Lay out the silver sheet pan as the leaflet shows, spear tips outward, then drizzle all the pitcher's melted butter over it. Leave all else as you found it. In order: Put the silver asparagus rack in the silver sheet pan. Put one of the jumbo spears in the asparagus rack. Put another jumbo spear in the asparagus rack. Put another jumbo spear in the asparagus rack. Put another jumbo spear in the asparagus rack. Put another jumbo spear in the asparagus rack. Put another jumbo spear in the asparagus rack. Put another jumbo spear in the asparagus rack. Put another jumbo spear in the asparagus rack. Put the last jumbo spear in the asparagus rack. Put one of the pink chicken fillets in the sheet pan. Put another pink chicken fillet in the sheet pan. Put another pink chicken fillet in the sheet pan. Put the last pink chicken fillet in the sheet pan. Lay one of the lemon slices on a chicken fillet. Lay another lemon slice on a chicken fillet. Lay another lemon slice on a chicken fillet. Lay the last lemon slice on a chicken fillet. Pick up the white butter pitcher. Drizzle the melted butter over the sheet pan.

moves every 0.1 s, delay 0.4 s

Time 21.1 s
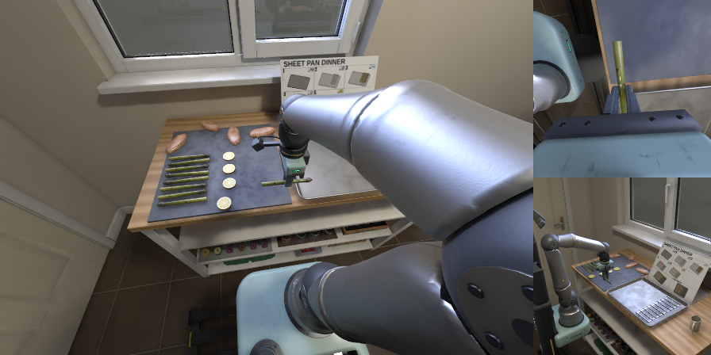C551 R518606332499600500487500599012e532516248 E492551

R553500510
R553500510
R553499510501500500500
R553500510
R553500510
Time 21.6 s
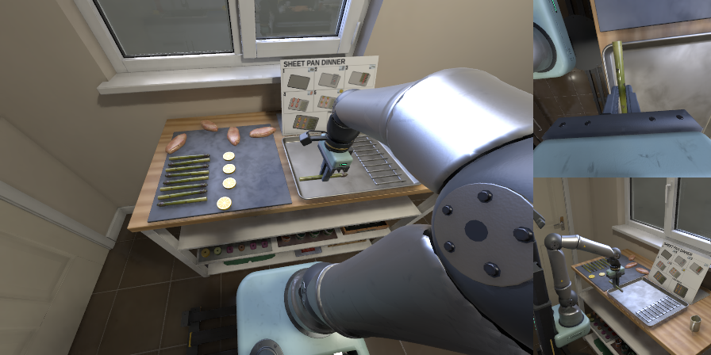C551 R547606337500600500486500599012e533515253 E492551

R553501510
R553503510500499499500
R553506510
R551511510
R549515509
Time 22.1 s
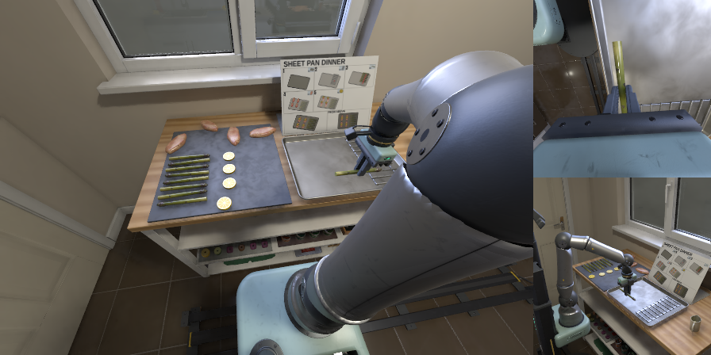C551 R577606343499600500486500599012e536515266 E492551

R541517507
R530517505
R516511503
hold
hold
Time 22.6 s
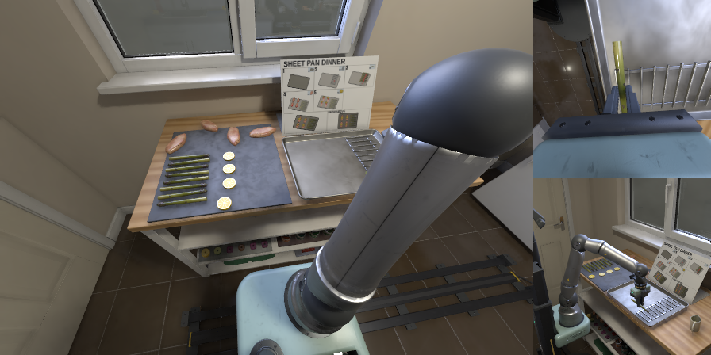C551 R605612348500600500485500599012e544520286 E492551

hold
hold
hold
R500509501
R500517501
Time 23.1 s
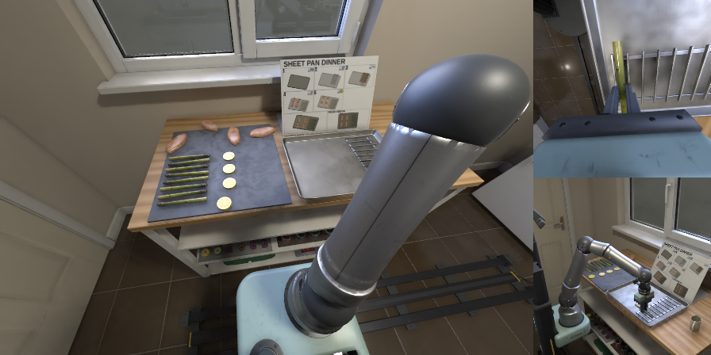C551 R611615349500600500485500599012e549522292 E492551

R499517501
R500510500
R500505500
R500501500500500500510
R500500500500500500507
hold
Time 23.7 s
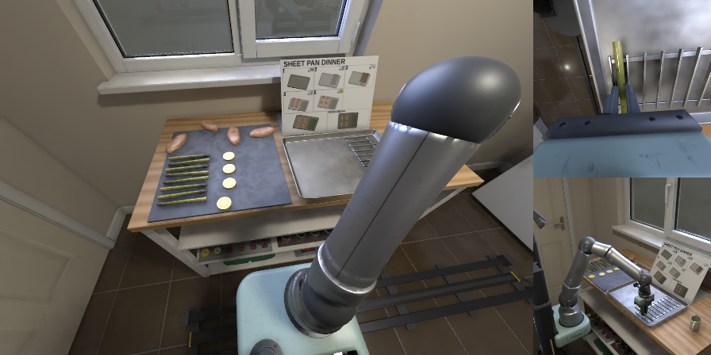C551 R610621349500600500485500599012e550523294 E492551

hold
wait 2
R498482499
R495465499
R481462497
R465469496500500500503
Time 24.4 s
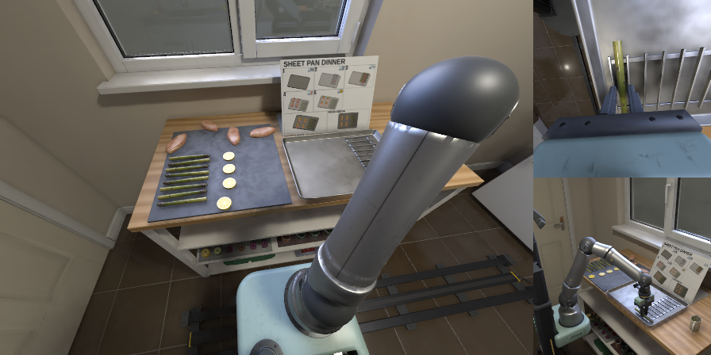C551 R611622349500600500485500599019e550523295 E492551

R454479493
R450490493
R447497493
R447499493
R447500493
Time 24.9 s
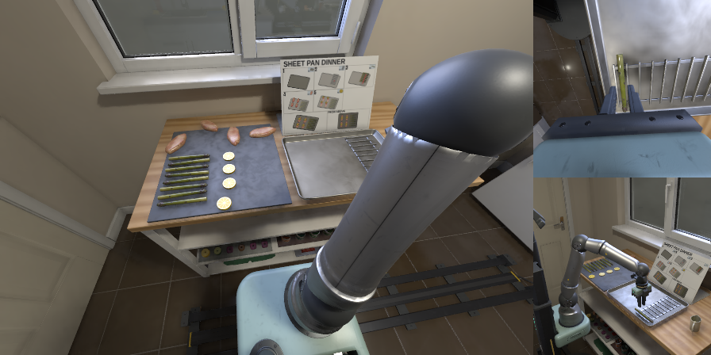C551 R602607348500600500485500599022e544519284 E492551

R447500493
R447500492
R447500492
R447500493
R447500493
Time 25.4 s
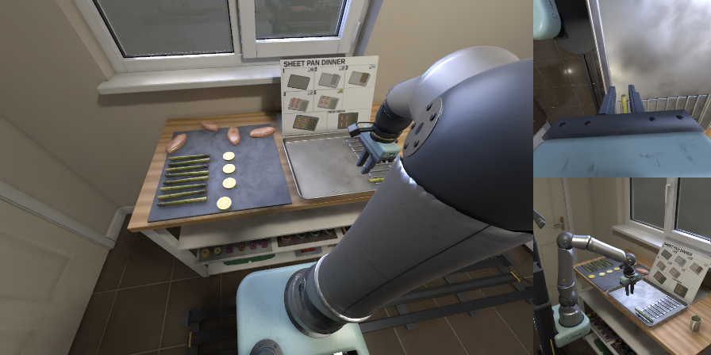C551 R573605344501600500485500599022e536515267 E492551

R447500493
R447500493
R448500493
R448500493
R447500493
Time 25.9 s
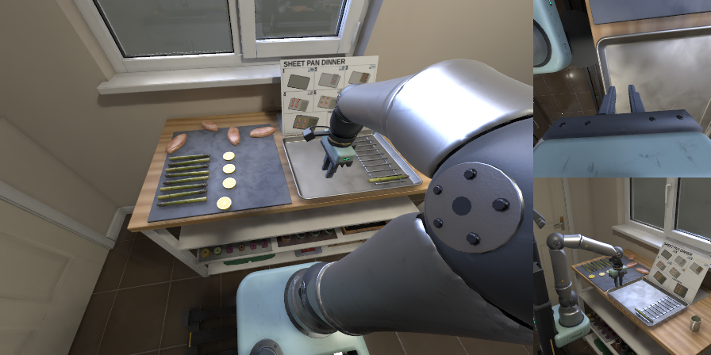C551 R544605340501600500485500599022e533515255 E492551

R447500493
R447500493
R447500493
R447500493
R447500493
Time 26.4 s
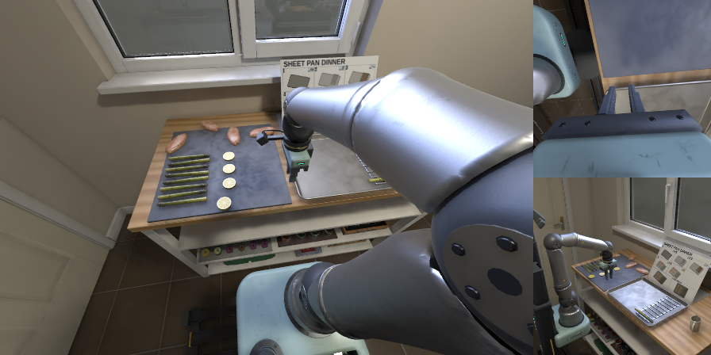C551 R515605336501600500485500599022e532515252 E492551

R447500493
R447500493
R447500493
R447500493
R447501493
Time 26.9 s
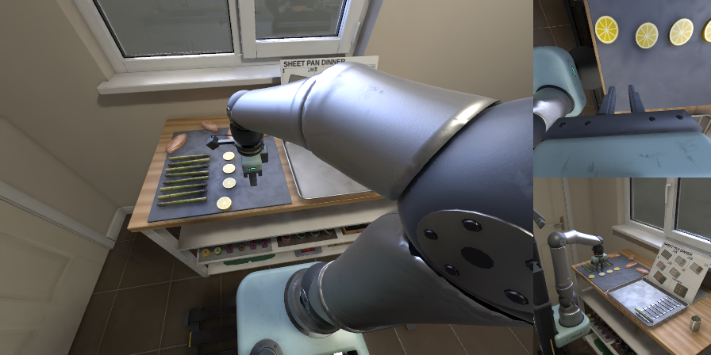C551 R485605331501600500485500599022e530515259 E492551

R448502493
R448503493
R449506493
R456509494
R467511496
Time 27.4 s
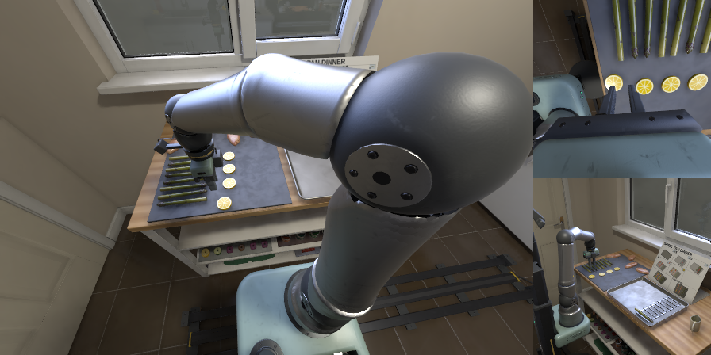C551 R456605327501600500485500599022e522517273 E492551

R482507498
hold
R500500500
hold
R500502500500501500500
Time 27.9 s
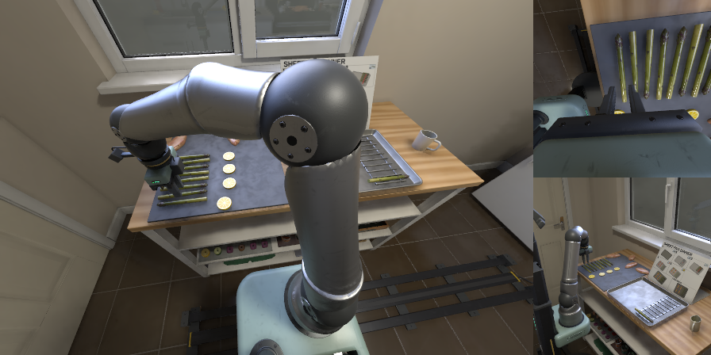C551 R431608324501600500485500599022e509522287 E492551

R500513500
R499526500500499500500
R499528500
R499524499
R500517499
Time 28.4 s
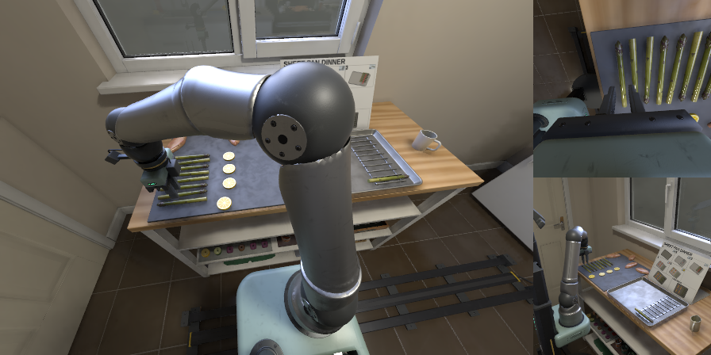C551 R430609324500600500486500599022e508522287 E492551

R500511500
hold
hold
R500500500500500500495
hold
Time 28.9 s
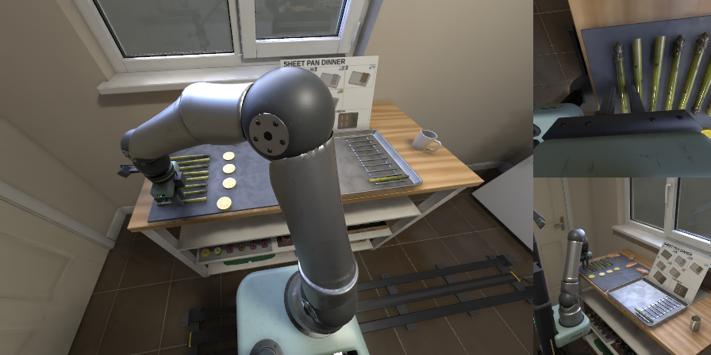C551 R429622323500600500485500599022e505525291 E492551

R500500500500500500495
hold
R500500500500500500496
hold
hold
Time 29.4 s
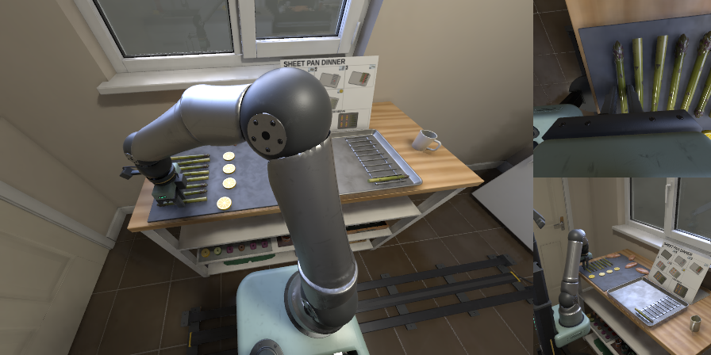C551 R429623323500600500485500599017e504525291 E492551

hold
R501483500500502500505
R504467501500504500500
R513465502500509500500
R522472504500515500500
R531480505500519500500
R535488506500519500500
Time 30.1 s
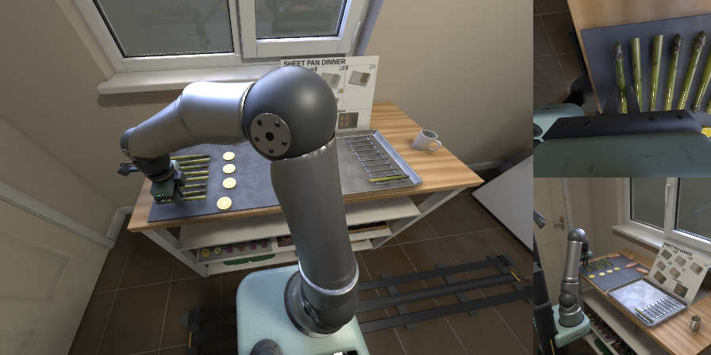C551 R430618324500600500487500599012e505524290 E492551

R537494507500518500500
R538497507499518500500
R539499507499519499500
R539500507500519499500
R538500506500518500500
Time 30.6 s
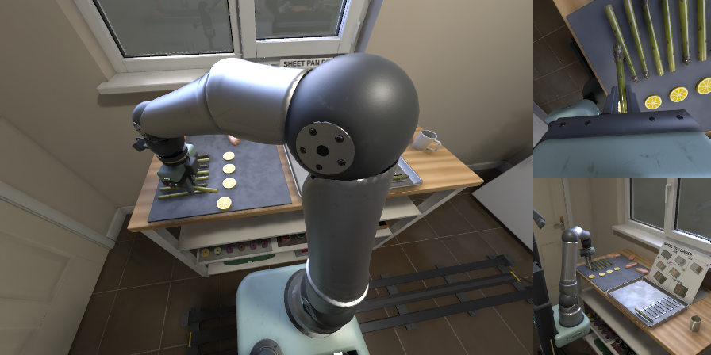C551 R444607326499600501517500598012e515519280 E492551

R538500506500518500500
R538500507500519499500
R538500507500519499500
R538500507500518500500
R538500507500518500500
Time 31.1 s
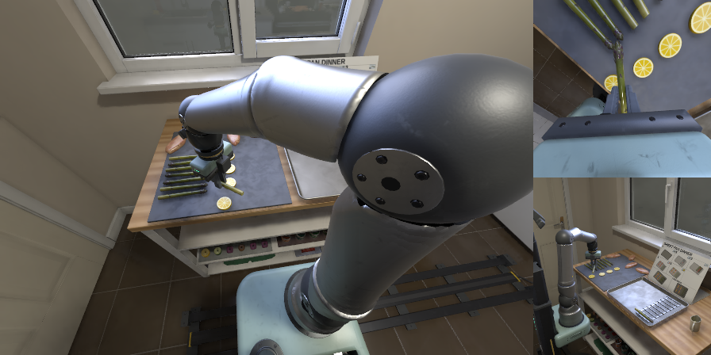C551 R466606330499600500550500586012e524516269 E492551

R539500507500518499500
R538500507500518499500
R538500506500519500500
R538499506500519500500
R538499507500518500500
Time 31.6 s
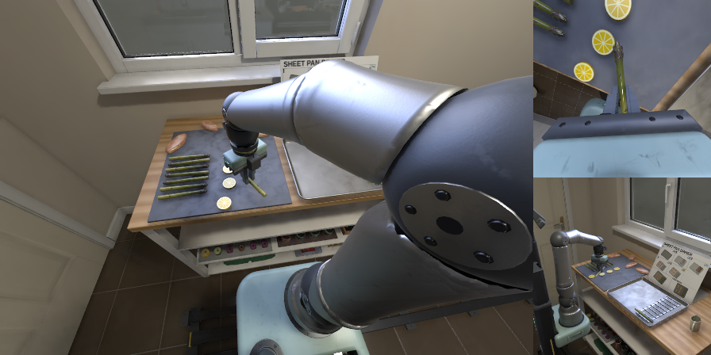C551 R487606334500600500578500563012e529515261 E492551

R538500507500518499500
R538500507500518499500
R538500507500518500500
R538500507500519500500
R538500507500519500500
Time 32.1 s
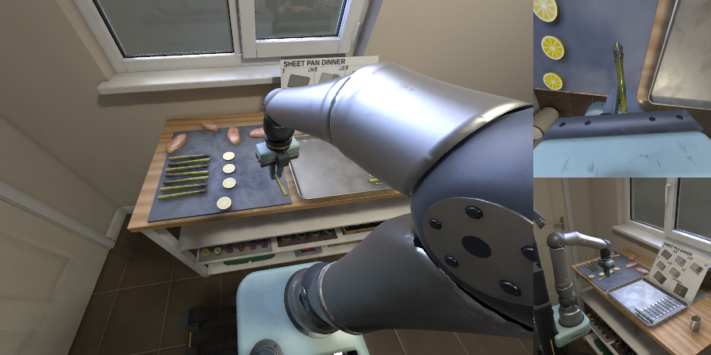C551 R508606338499600500595500532012e532515256 E492551

R538500507500518499500
R538500507500518499500
R538500507500519500500
R538500507500519500500
R538500507500518500500
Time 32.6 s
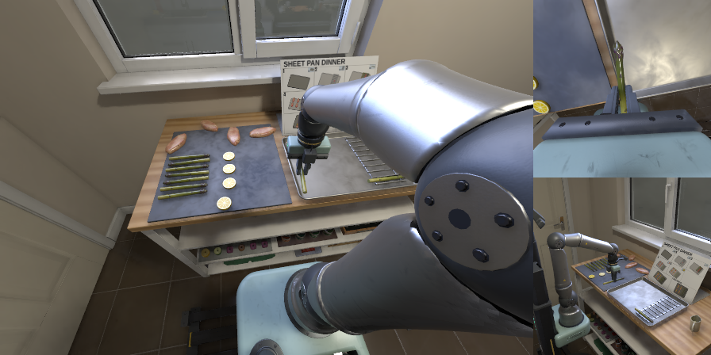C551 R529606342499600500600501497012e532515256 E492551

R538500507500518499500
R538500507500518499500
R538500507500518500500
R538500506500519500500
R538500507500519499500
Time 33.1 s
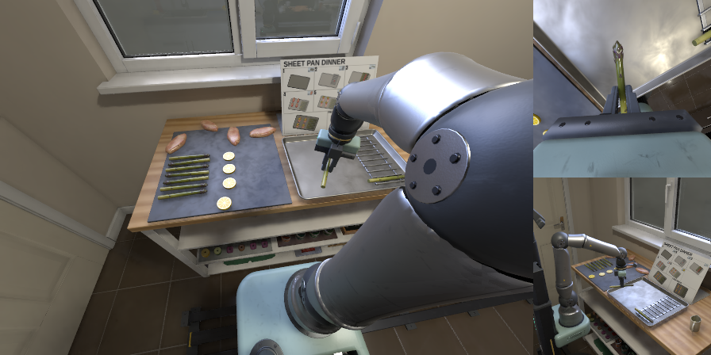C551 R550606345499600500593500462012e533515262 E492551

R538500507501518499500
R538501507501518500500
R538501506500519500500
R538503507500519500500
R538505507500518499500
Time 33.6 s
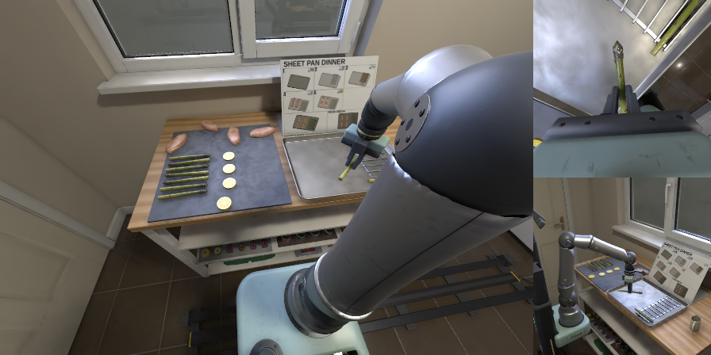C551 R571606349500600500573500432012e536516271 E492551

R537507507500518499500
R536510507500518500500
R536513506500518500500
R531515505500517500500
R526515504500515499500
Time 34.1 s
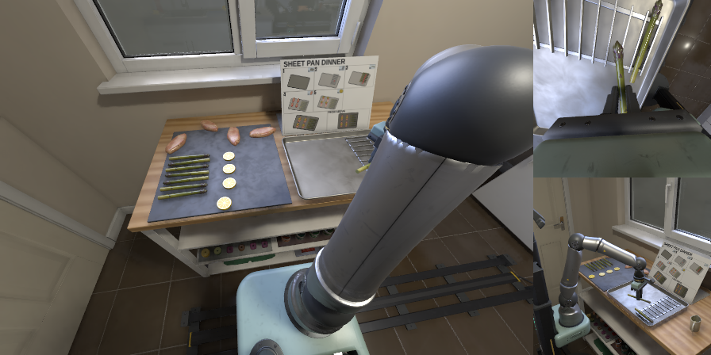C551 R593608353500600500545500411012e542518283 E492551

R515510503501508499500
hold
hold
R499500500500500500500
R500502500
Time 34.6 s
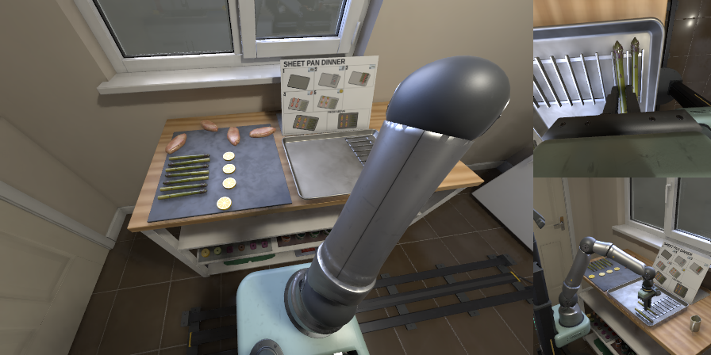C551 R609615356500600499516499401012e549524296 E492551

R500509500
R499516501
R499516501
R499511500
R500505500
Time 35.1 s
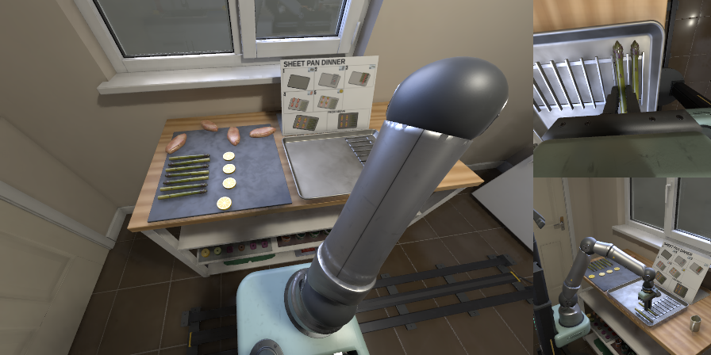C551 R610616356500600500515500401012e550524296 E492551

R500501500500500500510
R500500500500500500507
hold
hold
hold
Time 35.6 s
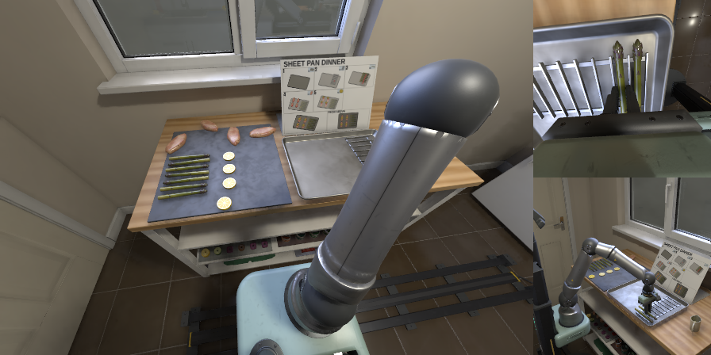C551 R609622356500600500515500401012e550525299 E492551

hold
R499481500
R495464499
R480462497
R464470495499500500503
R453480493
R449490493
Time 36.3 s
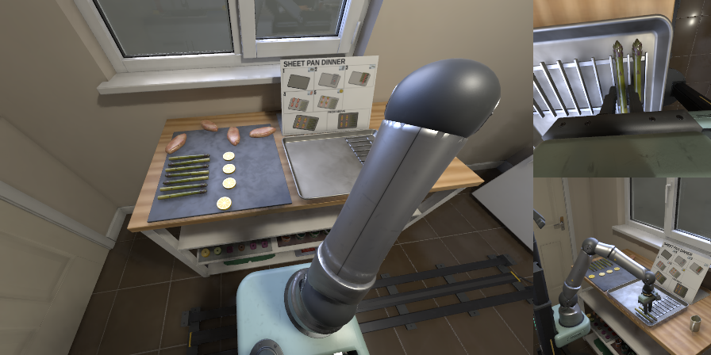C551 R609619356500600500515500401019e550525297 E492551

R447496493500500501500
R446499493
R446500493
R446500493
R447500492500499500500
